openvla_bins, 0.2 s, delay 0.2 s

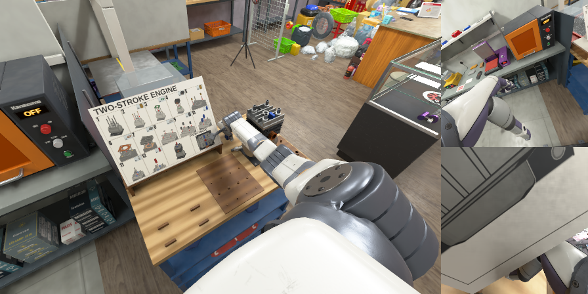R 35 -57 1022, 26 53 81, -53 -62 58, 22, tips 17 22 106, 17 73 108, 7 44 74, -10 40 66, -21 39 59. L -575 319 113, 12 58 80, 70 52 -49, 96, tips 15 12 123, 21 -106 124, 4 -106 125, -13 -107 122, -28 -104 102. Base. Head -44 47. Camera 725, 0 -68 -73

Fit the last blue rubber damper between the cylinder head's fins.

128 128 128 128 128 128 39 128 132 127 128 124 128 128 128 128 128 128 128 128 128 128 128 128 128 128 128 128 255 128 128 128 128 128 128 128 128 128 128 128 128 128 128 128 128 128 128 128 128
